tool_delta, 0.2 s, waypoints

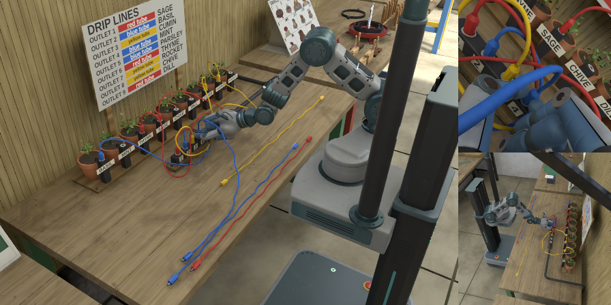R -106 854 1332, -86 45 24, 30 7 95, 7, tips 0 -24 157, -17 0 123, 0 2 148, 23 0 94. Base. Camera 916, -1 58 82, 100 1 0

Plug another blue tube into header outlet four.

R501500500500499501515t500485501i493500491m500500501r501500505 B500500499
